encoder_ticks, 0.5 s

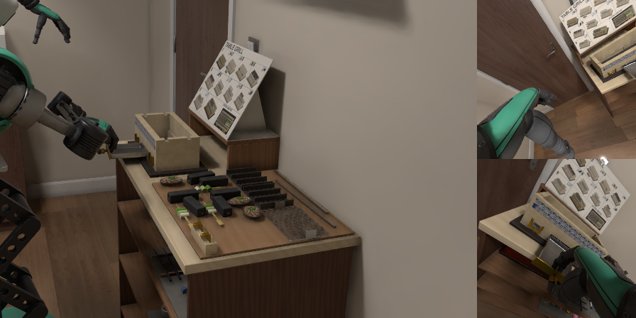R joints 59 -2 -86 93 6 -105 95, 428 131 868, 18 -4 -98, 96 -22 18, 23, tips 15 29 124, 24 67 125, 7 67 125, -10 43 56, -22 42 51. L joints 78 110 -45 108 104 -78 3, 364 498 1189, 0 0 -100, -100 0 0, 96, tips 15 12 123, 21 -106 124, 4 -106 125, -13 -107 122, -28 -104 102. Torso joints 273. Base. Camera -166 -1660 1525, 51 79 -34, 85 -52 5
2716,2025,1075,3101,2114,857,3127,23,15,29,124,24,67,125,7,67,125,-10,43,56,-22,42,51,2938,3303,1535,3276,3228,1156,2085,96,15,12,123,21,-106,124,4,-106,125,-13,-107,122,-28,-104,102,273,0,0,2048

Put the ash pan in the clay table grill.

2754,2027,1060,3085,2157,881,3136,8,17,45,119,22,59,122,6,59,122,-11,42,56,-22,42,50,2939,3303,1535,3276,3228,1156,2085,96,15,12,123,21,-106,124,4,-106,125,-13,-107,122,-28,-104,102,273,0,0,2048
